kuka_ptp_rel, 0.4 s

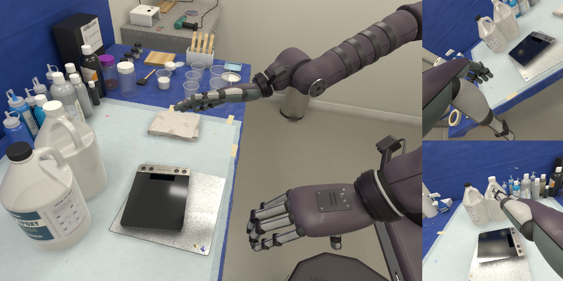R joints -5 19 10 108 -27 1 60, 693 -62 298, 22 71 -67, 97 -25 5, 32, tips 61 118 82, 27 159 110, 4 171 116, -18 161 111, -41 136 97. L joints -15 -5 6 125 -48 39 47, 521 183 309, 0 0 -100, -100 0 0, 114, tips 15 24 137, 21 -109 141, 4 -109 141, -13 -110 136, -28 -111 118. Torso joints 513. Camera 657 428 713, 8 -74 -67, -98 -17 8

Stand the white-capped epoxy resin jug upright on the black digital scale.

R: PTP_REL {A1 -2.22, A2 12.92, A3 0.19, A4 -10.53, A5 7.63, A6 -11.89, A7 4.21}
R: GRIP(32.0)
